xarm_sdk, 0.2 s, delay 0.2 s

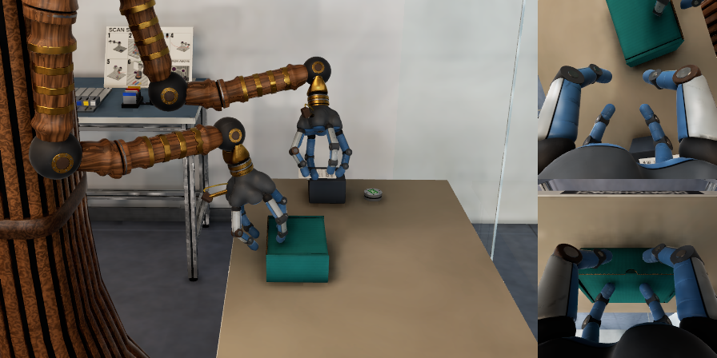R 468 3 879, 33 0 -94, 66 71 23, 77, tips 0 -48 178, 48 0 179, 0 48 178, -48 -1 178. L 614 207 974, 6 -49 -87, -92 -36 14, 78, tips 0 49 179, 49 0 179, 0 -48 179, -49 0 179. Base. Camera 518 -1684 1702, -3 93 -37, 100 3 0
right.set_servo_cartesian([467.9, 2.8, 879.2, 166.1, 13.4, 133.9])
right.set_gripper_position(333)
right.move_thumb(0.0, -48.1, 178.5)
right.move_index(48.1, 0.4, 178.7)
right.move_middle(0.2, 48.0, 178.1)
right.move_ring(-47.7, -0.8, 177.9)
left.set_servo_cartesian([614.3, 206.6, 974.3, 170.9, -28.5, -64.1])
left.set_gripper_position(339)
left.move_thumb(0.0, 49.0, 178.9)
left.move_index(48.9, 0.2, 178.9)
left.move_middle(0.0, -48.5, 178.9)
left.move_ring(-48.6, 0.2, 178.9)
base.move(0.0, 0.0, 0.0)

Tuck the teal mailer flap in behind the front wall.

right.set_servo_cartesian([468.1, 3.3, 876.6, 166.4, 13.2, 134.1])
right.set_gripper_position(334)
right.move_thumb(0.0, -48.4, 178.6)
right.move_index(48.5, 0.3, 178.8)
right.move_middle(0.3, 48.0, 179.0)
right.move_ring(-48.7, 0.3, 178.9)
left.set_servo_cartesian([598.3, 228.5, 981.6, 170.3, -28.3, -63.8])
left.set_gripper_position(340)
left.move_thumb(0.0, 49.2, 178.9)
left.move_index(48.1, 0.2, 178.8)
left.move_middle(0.0, -48.3, 178.9)
left.move_ring(-48.6, 0.2, 178.8)
base.move(0.1, 0.0, 0.0)
